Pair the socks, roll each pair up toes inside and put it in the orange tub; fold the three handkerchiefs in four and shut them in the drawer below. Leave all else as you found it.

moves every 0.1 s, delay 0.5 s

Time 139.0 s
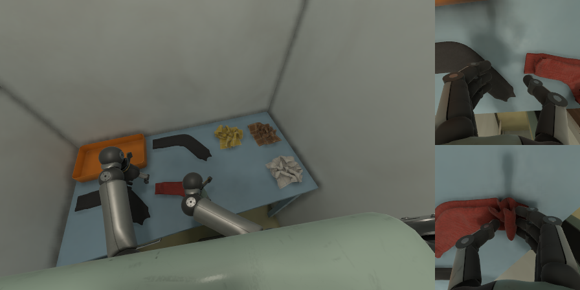C555 R480702310500600500579500438027t500477645i523522647m500522646r477522647e544638258 L407684327500600500599500512057t500538645i523463647m500464647r477464646e442639244 E491554

Rt500499500i500501500m500501500r500501500e505501497
R498498501t500497500i500503500m500503500r500503500
R495498504t500497500r500503500
R495498504e497500501
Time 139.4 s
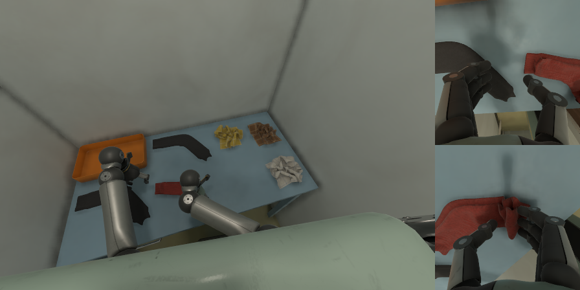C555 R477700312500600500579500439038t500472645i523527647m500527647r477527647e542637260 L407684327500600500599500512057t500538645i523463647m500464647r477464646e442639244 E491554

Re504501498
R501499499
Re504501497
R499499500t500497500i500502500m500502500r500502500
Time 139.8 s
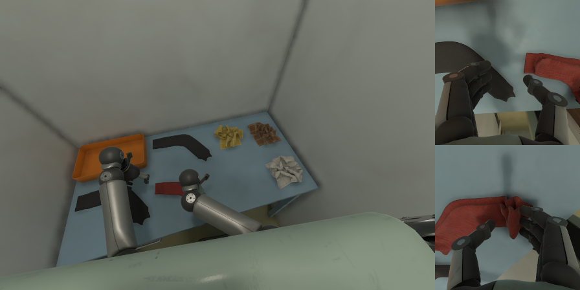C555 R476700312500600500579500439043t500469645i523530647m500529647r477529647e543637260 L407684327500600500599500512057t500538645i523463647m500464647r477464646e441639244 E491554

R496499503
R494499505t500498500
R497500503e498500501
Re503501498
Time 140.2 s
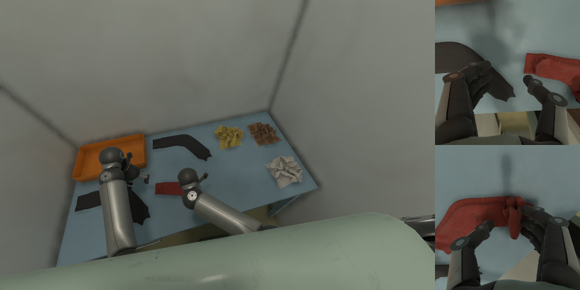C555 R475700313500600500579500438047t500467645i523532647m500532647r477532647e543637260 L407684327500600500599500512057t500538645i523463647m500464647r477464646e442639244 E491554

R502499499
hold
Re503502498
R498500501t500497500i500502500m500503500r500503500
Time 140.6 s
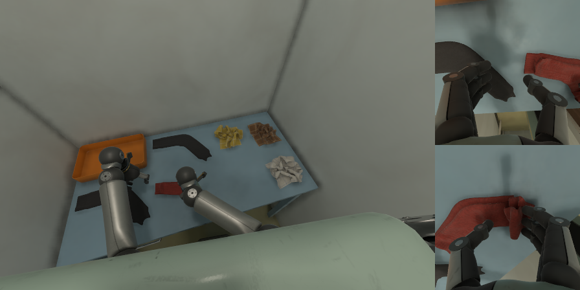C555 R473700315500600500579500439051t500465645i523533647m500533647r477533647e542637261 L407684327500600500599500512057t500538645i523463647m500464647r477464646e442639244 E491554

R496500504
R494500504i500503500
Rt500498500m500502500r500502500
hold
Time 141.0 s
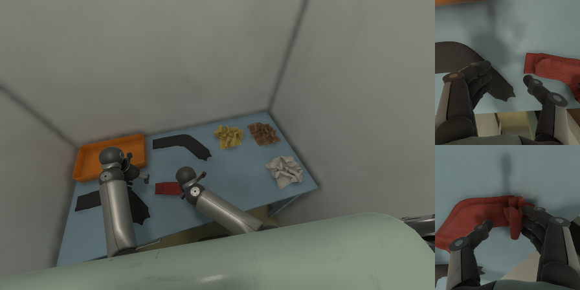C555 R473700315500600500579500438051t500465645i523534647m500533647r477533647e543637260 L407684327500600500599500512057t500538645i523463647m500464647r477464646e441639244 E491554

R501499499
hold
hold
hold
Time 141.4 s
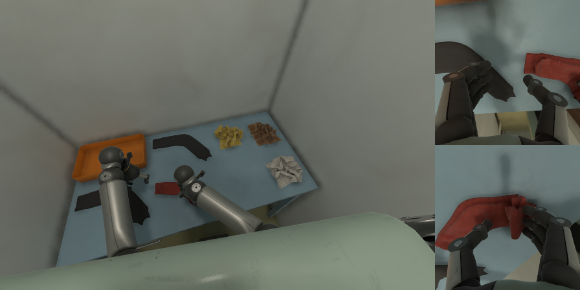C555 R471700316500600500579500438055t500463645i523536647m500536647r477536647e542637261 L407684327500600500599500512057t500538645i523463647m500464647r477464646e442639244 E491554

R502491498 L501499499500510500500t500497500i500503500m500503500r500503500
R504482495 L501499499500521500500i500502500m500502500r500502500
R507477495 L501499499500533500500t500488498i500506499m500506499r500506499
R510475496 L501499499500543500500t500498500i500502500m500502500r500502500
R515479500500499500500e511500506 L501499499500546500500t500493499i500504500m500504500r500504500
R521485504500497500500e513500507 L501499499500546500500t500503500i500500501m500499500r500499500
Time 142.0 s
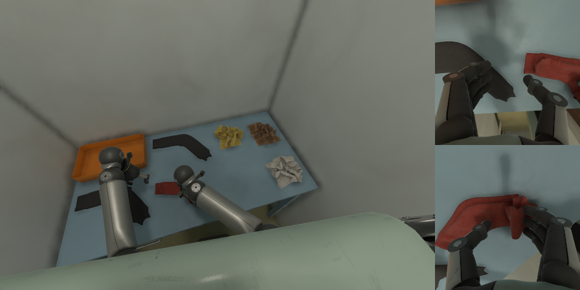C555 R471700316500600500579500438057t500462645i523537647m500537647r477537647e542637261 L407684327500600500599500512057t500538645i523463647m500464647r477464646e442639244 E491554

R528488508500496500500 L501499500500546500500t500503500r500499500
R535489510500496500500 L501499500500546500500t500504501i500499500
R540491512500496500500 L501499499500547499500
R542493513500497500500 L501499499500547499500
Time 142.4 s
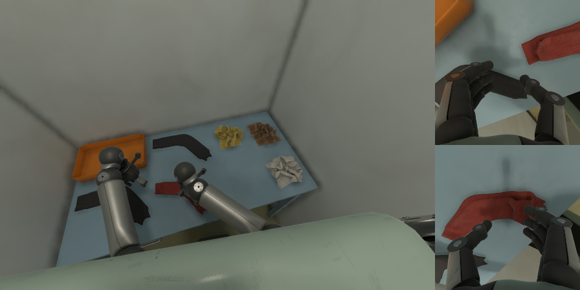C555 R473691315500600500579500438057t500462645i523537647m500537647r477537647e546638261 L407684327500600500594500465046t500532644i523467646m500468646r477468646e444638246 E491554

R544495513500497499500 L501499499500547500500e507496514
R543496512500496499500 L501499499500546500500
R540498511500496500500 L501499499500546500500
R537499509 L501499499500546500500
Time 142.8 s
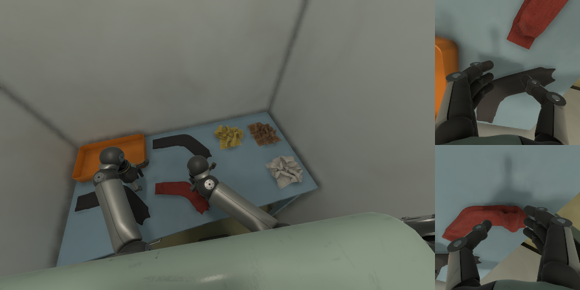C555 R487685319499600500582501443057t500462645i523537647m500537647r477537647e554639262 L407684327500600500541500409049t500534645i523467647m500467646r477467646e446638249 E491554

R537499508501498499500e507501488 L500499499500546500500e501498506
R537500508501497499500e506500489 L500499499500546500500e499499502
R538500507500497499500e505500491 L500499499500547499500e498500500
R537500507500498499500e504500493 L500499499500546499500
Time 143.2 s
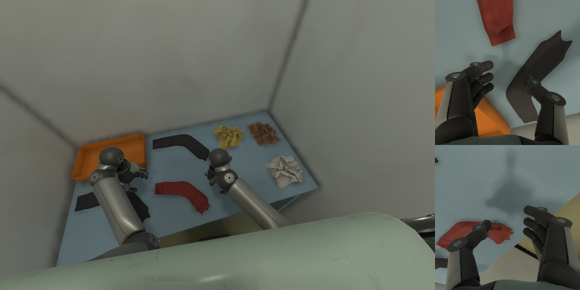C555 R503683324499600500585500447057t500462645i523537647m500537647r477537647e562639258 L407684327500600500479500402050t500535645i523467647m500467646r477467646e449636255 E491554

R537500508500498500500e503500494 L500499499500546500500e499500502
R537500507500498500500e502500495 L501499500500548500500e498501498
R533499506501498499500 L501499499500547500500e498501498
R528499505501498499500 L500499499501545500500e498500500
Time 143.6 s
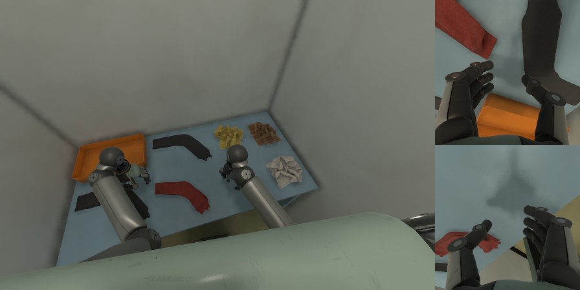C555 R522683329499600500587501451057t500462645i523537647m500537647r477537647e565640252 L407684327500600500415500447051t500535645i523467647m500467646r477467646e450635257 E491554

R522500503 L500499499501536500500
R515500501 L500499499500526500500e499500501
R508499500 L500499499500515500500
R502499500500499500500
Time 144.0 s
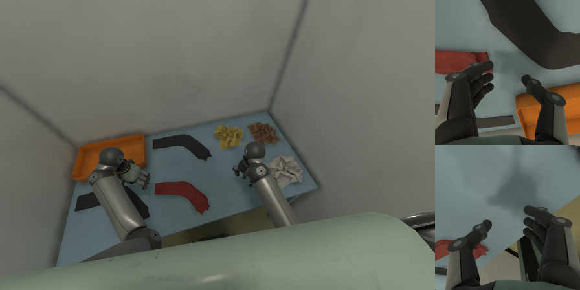C555 R538683332499600500589501454057t500462645i523537647m500537647r477537647e566640249 L407684327500600500401500516051t500535645i523467647m500467646r477467646e450635257 E491554

hold
R500499499
hold
Le496501496
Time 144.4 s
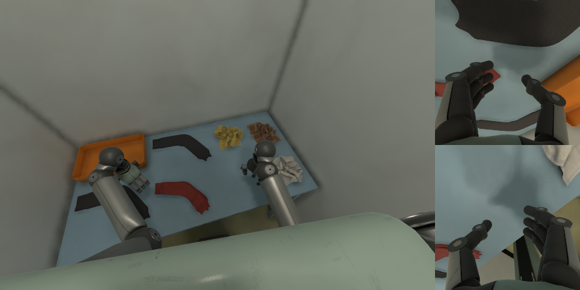C555 R546683334499600500589501455057t500462645i523537647m500537647r477537647e567640247 L407684327500600500420500560051t500535645i523467647m500467646r477467646e450635258 E491554

Le495503493
hold
Le496502496
hold
hold
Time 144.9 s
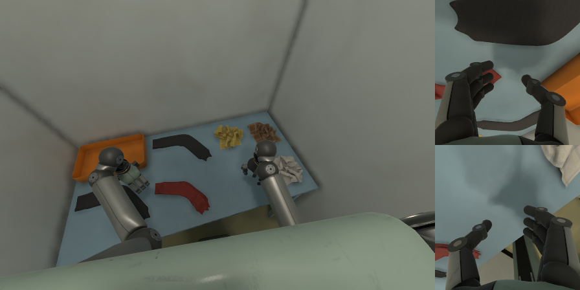C555 R547683334499600500590501456057t500462645i523537647m500537647r477537647e567640248 L407684327500600500421500562051t500535645i523467647m500467646r477467646e450635258 E491554

hold
B500495500
B500484500
B500469500
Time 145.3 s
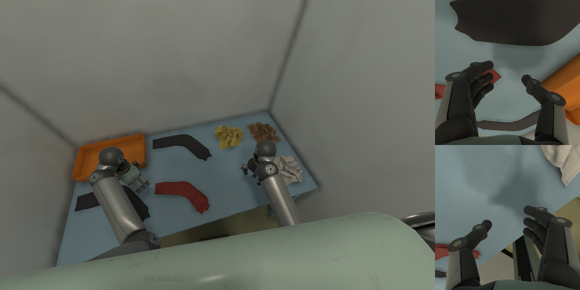C555 R547683334499600500590501456057t500462645i523537647m500537647r477537647e567640248 L407684327500600500421500561051t500535645i523467647m500467646r477467646e449636255 E491554

B500456500
B500447500
B500443499
B500442499
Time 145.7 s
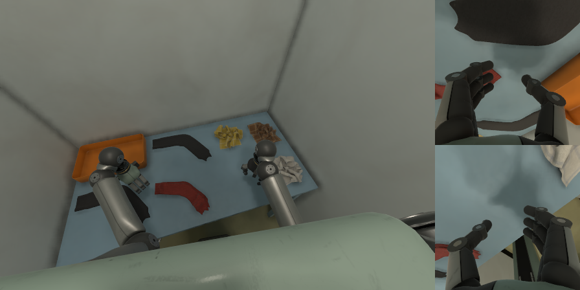C555 R547683334500600500590500456057t500462645i523537647m500537647r477537647e567640248 L407684327500600500421500561051t500535645i523467647m500467646r477467646e450636255 E491554

B500445500
B500453500
B500464500
B500477500
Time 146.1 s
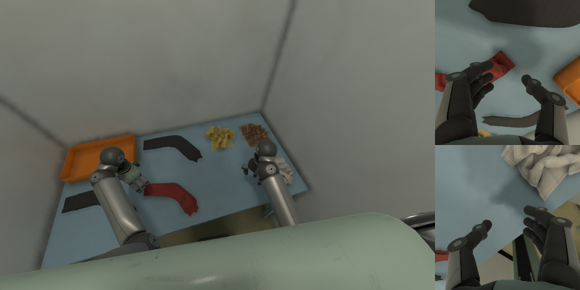C555 R548683334500600500590500456057t500462645i523537647m500537647r477537647e571640248 L408684327501600500421500561051t500535645i523467647m500467646r477467646e454636255 E491554

hold
hold
hold
hold
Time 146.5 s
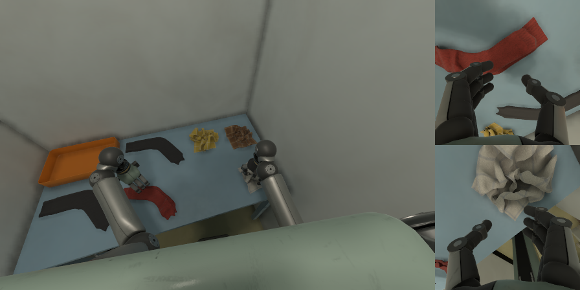C555 R546683334499600500590501456057t500462645i523537647m500537647r477537647e568640248 L406684327500600500421500561051t500535645i523467647m500467646r477467646e450636255 E491554

hold
hold
hold
hold
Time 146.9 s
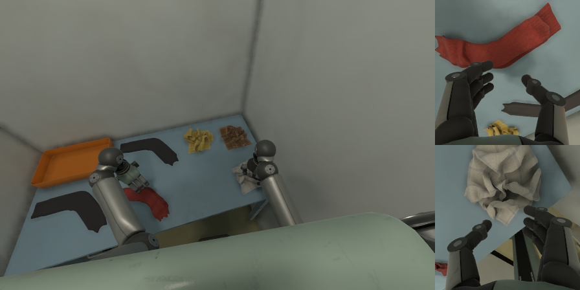C555 R545684334499600500590501456057t500462645i523537647m500537647r477537647e564640247 L405684327500600500421500561051t500535645i523467647m500467646r477467646e447636254 E491554

hold
hold
hold
Le496502495
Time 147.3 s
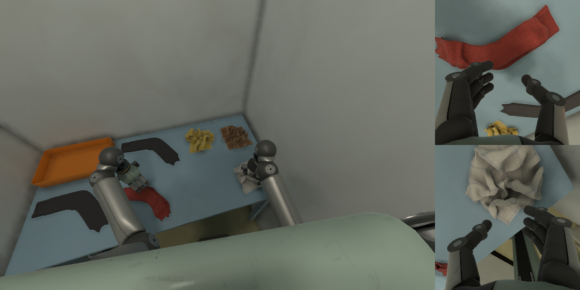C555 R547683334499600500590501456057t500462645i523537647m500537647r477537647e567640248 L407684327500600500421500561051t500535645i523467647m500467646r477467646e450636255 E491554

Le493503490
Le492504488
Le492503489
L500499499e492503490
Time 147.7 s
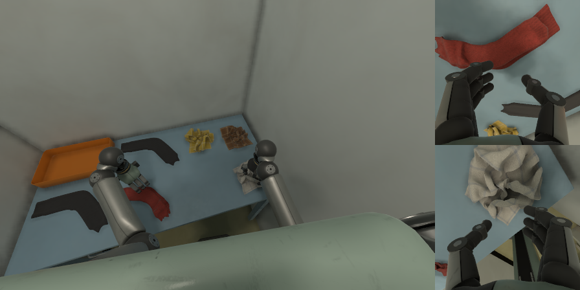C555 R547683334499600500590501456057t500462645i523537647m500537647r477537647e567640248 L407684327500600500421500561051t500535645i523467647m500467646r477467646e449636255 E491554

Le491502491
Le491502491
L504500496
L509502490
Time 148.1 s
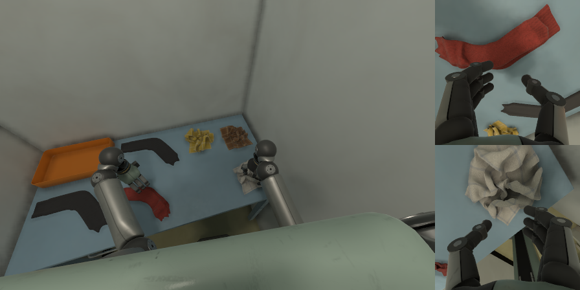C555 R546683334499600500590501456057t500462645i523537647m500537647r477537647e566640247 L407684327500600500421500561051t500535645i523467647m500467646r477467646e447637251 E491554

L516504483
L521505478
L524506474
L526508472
